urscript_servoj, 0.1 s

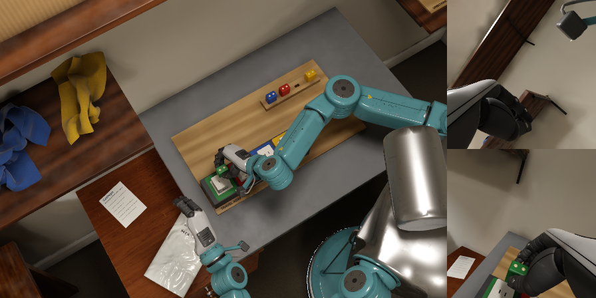R joints 102 -9 -87 81 41 -94 122, 561 135 1007, 29 30 -91, 87 -47 13, 17, tips 15 31 125, 21 62 125, 4 63 125. L joints 59 87 -51 126 134 24 -57, 565 302 1142, 89 -25 -37, -32 23 -92, 0, tips 14 -41 123, 22 -50 125, 4 -50 125. Torso joints 244. Base. Camera 215 528 2421, 25 -29 -92, -83 -56 -4
servoj([1.7791, -0.1562, -1.5230, 1.4162, 0.7205, -1.6451, 2.1233]) # right
rq_move(210) # right
set_thumb([0.015, 0.031, 0.125]) # right
set_index([0.021, 0.062, 0.125]) # right
set_middle([0.004, 0.063, 0.125]) # right
servoj([1.0228, 1.5119, -0.8936, 2.1971, 2.3388, 0.4147, -0.9953]) # left
rq_move(255) # left
set_thumb([0.014, -0.041, 0.123]) # left
set_index([0.022, -0.050, 0.125]) # left
set_middle([0.004, -0.050, 0.125]) # left
set_torso([0.244])
set_base([0.000, 0.000, 0.0000])

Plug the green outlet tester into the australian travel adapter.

servoj([1.7500, -0.1799, -1.5433, 1.3874, 0.6949, -1.6228, 2.1367]) # right
rq_move(250) # right
set_thumb([0.017, 0.051, 0.118]) # right
set_index([0.020, 0.048, 0.121]) # right
set_middle([0.004, 0.057, 0.124]) # right
servoj([1.0242, 1.5131, -0.8923, 2.1983, 2.3403, 0.4139, -0.9962]) # left
set_thumb([0.015, -0.043, 0.123]) # left
set_index([0.022, -0.048, 0.124]) # left
set_base([0.000, 0.000, 0.0003])
